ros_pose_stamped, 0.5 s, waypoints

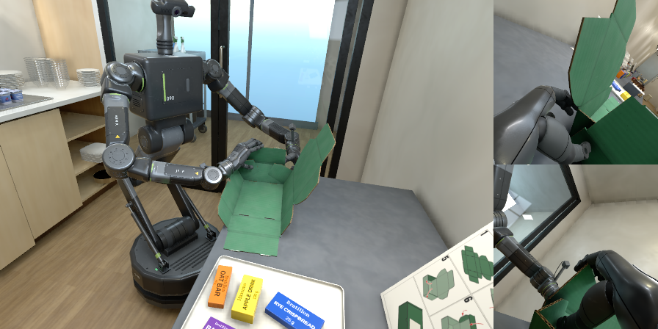R 431 94 111, 15 92 -36, -5 37 93, 80, tips 15 0 124, 21 94 126, 4 94 125, -13 95 122, -27 95 107. L 547 172 59, -1 -95 -30, -100 -1 5, 54, tips 15 -15 124, 24 -84 126, 6 -83 125, -10 -41 65, -21 -39 58. Base. Camera 1058 -705 557, -57 69 -43, 75 66 5
right_pose: {position: {x: 0.4309, y: 0.0936, z: 0.1112}, orientation: {x: 0.024, y: 0.825, z: 0.560, w: 0.077}}
right_gripper: {position: 0.0796}
right_thumb: {thumb_x: 0.0147, thumb_y: -0.0005, thumb_z: 0.1244}
right_index: {index_x: 0.0208, index_y: 0.0944, index_z: 0.1258}
right_middle: {middle_x: 0.0040, middle_y: 0.0940, middle_z: 0.1253}
right_ring: {ring_x: -0.0126, ring_y: 0.0948, ring_z: 0.1216}
right_little: {little_x: -0.0272, little_y: 0.0945, little_z: 0.1072}
left_pose: {position: {x: 0.5467, y: 0.1719, z: 0.0586}, orientation: {x: 0.583, y: -0.558, z: 0.405, w: 0.430}}
left_gripper: {position: 0.0541}
left_thumb: {thumb_x: 0.0149, thumb_y: -0.0148, thumb_z: 0.1238}
left_index: {index_x: 0.0237, index_y: -0.0844, index_z: 0.1257}
left_middle: {middle_x: 0.0064, middle_y: -0.0833, middle_z: 0.1253}
left_ring: {ring_x: -0.0099, ring_y: -0.0406, ring_z: 0.0647}
left_little: {little_x: -0.0215, little_y: -0.0392, little_z: 0.0582}
base: {forward: 0.0000, left: 0.0000, turn_left: 0.000}

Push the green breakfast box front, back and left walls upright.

right_pose: {position: {x: 0.4312, y: 0.0925, z: 0.1197}, orientation: {x: 0.024, y: 0.824, z: 0.560, w: 0.077}}
right_gripper: {position: 0.0861}
right_thumb: {thumb_x: 0.0147, thumb_y: -0.0045, thumb_z: 0.1244}
right_index: {index_x: 0.0208, index_y: 0.0974, index_z: 0.1258}
right_middle: {middle_x: 0.0040, middle_y: 0.0970, middle_z: 0.1253}
right_ring: {ring_x: -0.0126, ring_y: 0.0983, ring_z: 0.1216}
right_little: {little_x: -0.0282, little_y: 0.0985, little_z: 0.1052}
left_pose: {position: {x: 0.5289, y: 0.2150, z: 0.0582}, orientation: {x: 0.583, y: -0.558, z: 0.405, w: 0.429}}
left_gripper: {position: 0.0549}
left_thumb: {thumb_x: 0.0150, thumb_y: -0.0124, thumb_z: 0.1243}
left_index: {index_x: 0.0238, index_y: -0.0836, index_z: 0.1260}
left_middle: {middle_x: 0.0065, middle_y: -0.0834, middle_z: 0.1252}
left_ring: {ring_x: -0.0100, ring_y: -0.0406, ring_z: 0.0648}
left_little: {little_x: -0.0212, little_y: -0.0392, little_z: 0.0582}
base: {forward: 0.0000, left: -0.0001, turn_left: 0.000}
